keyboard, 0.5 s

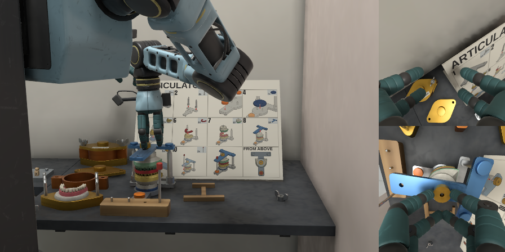R -97 264 1162, 4 100 -1, 2 1 100, 21, tips 19 -18 130, 19 19 130, -19 6 126, -19 -5 126. L -171 128 1408, 31 79 53, 78 11 -62, 49, tips 18 33 116, 19 -33 116, -19 -32 116, -19 32 116. Base. Camera 398, 0 19 98, 100 1 0

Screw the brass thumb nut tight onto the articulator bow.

R> a12 s13 e60 x15
